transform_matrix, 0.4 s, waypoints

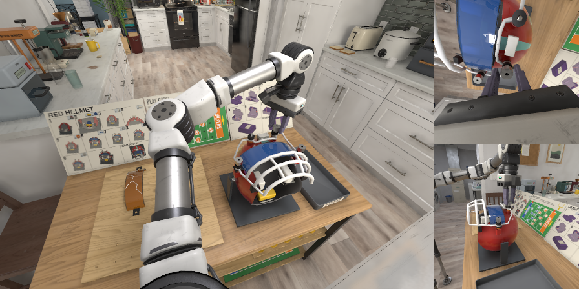R 609 -434 321, 0 0 -100, 96 27 0, 32. Base. Head -25 43. Camera 245 -36 704, 66 -31 -68, -43 -90 0
matrix: -0.269 0.963 -0.001 0.609 0.963 0.269 0.004 -0.434 0.004 0.000 -1.000 0.321; gripper: 0.032
base: 0.000 0.000 0.000
head: -0.443 0.751

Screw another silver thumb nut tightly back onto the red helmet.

matrix: -0.726 0.688 -0.003 0.610 0.688 0.726 0.002 -0.435 0.004 0.000 -1.000 0.322
head: -0.446 0.750
